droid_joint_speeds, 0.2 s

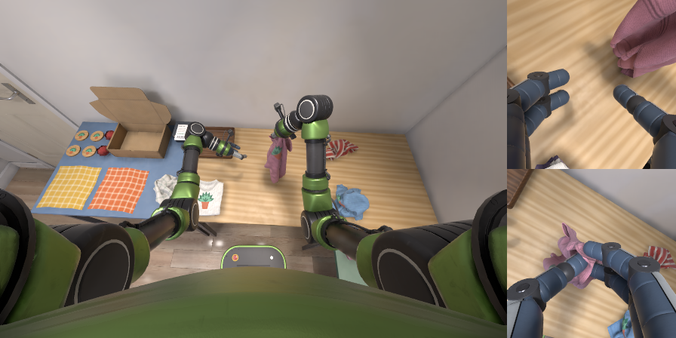R joints -7 14 119 33 -114 75, 577 -116 399, 55 -3 -84, 43 -85 31, 0, tips 0 -11 144, 12 1 146, -12 1 145. L joints 2 18 71 62 -107 39, 584 64 217, 26 -58 -77, -73 -64 24, 43, tips 0 31 145, 12 -30 147, -12 -30 147. Torso joints 818. Base. Head 0 63. Camera 98 0 1003, 45 0 -89, 0 -100 0

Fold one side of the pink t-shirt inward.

[-0.12, -0.03, 0.05, -0.04, 0.03, 0.09, 1.00, 0.000, 0.000, 0.000, 0.000, 0.000, 0.000, 0.000, 0.000, 0.000, 0.02, 0.08, -0.25, -0.04, -0.10, -0.50, 0.64, 0.000, 0.000, 0.000, 0.000, 0.000, 0.000, 0.000, 0.000, 0.000, 0.000, 0.000, 0.000, 0.00, 0.00, 0.00]
